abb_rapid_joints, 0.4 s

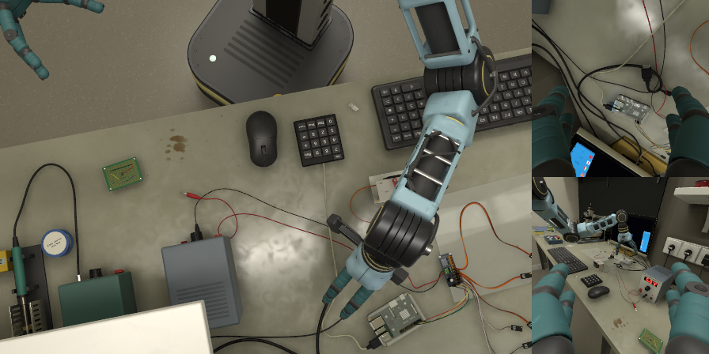R joints 14 44 -13 113 126 -67 15, 413 -89 295, -2 100 -7, 99 3 15, 112, tips 19 -66 131, 19 66 131, -19 66 131, -19 -66 131. L joints 6 45 16 105 39 -101 -11, 460 487 142, 29 13 -95, -95 16 -27, 112, tips 19 66 131, 19 -66 131, -19 -66 131, -19 66 131. Torso joints 664. Camera 494 322 1003, -10 -7 -99, -56 83 0
T_ROB_R: MoveAbsJ [13.8,44.4,-13.4,113.2,126.2,-67.2,15.1], vmax, fine, tool0;
T_ROB_R: g_MoveTo 111.7;
T_ROB_R: Set_thumb [18.6,-65.8,131.2];
T_ROB_R: Set_index [18.6,65.7,131.2];
T_ROB_R: Set_middle [-18.6,65.7,131.2];
T_ROB_R: Set_ring [-18.6,-65.7,131.2];
T_ROB_L: MoveAbsJ [6.0,44.8,15.9,105.0,39.0,-100.6,-10.9], vmax, fine, tool0;
T_ROB_L: g_MoveTo 111.7;
T_ROB_L: Set_thumb [18.6,66.0,131.1];
T_ROB_L: Set_index [18.6,-66.1,131.0];
T_ROB_L: Set_middle [-18.6,-66.1,131.0];
T_ROB_L: Set_ring [-18.6,66.1,131.0];
Set_torso [664.5];

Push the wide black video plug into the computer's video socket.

T_ROB_R: MoveAbsJ [13.9,44.4,-13.4,113.1,126.1,-67.2,15.1], vmax, fine, tool0;
T_ROB_L: MoveAbsJ [-0.6,55.0,18.0,96.8,67.8,-103.6,-2.7], vmax, fine, tool0;
